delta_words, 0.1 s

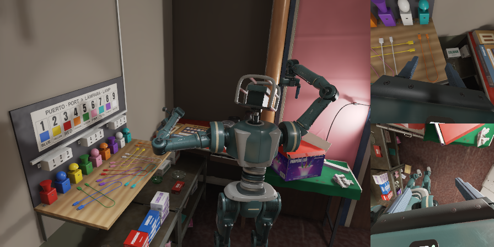R 670 413 1602, 0 100 0, 100 0 2, 110. L -154 652 1644, -54 70 47, 66 0 75, 68. Base. Camera 827, 0 35 94, 100 0 0

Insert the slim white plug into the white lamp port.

R right 0 L left 46 down 21 near 13 tipnear 1 ccw 5 tipright 1 close 7
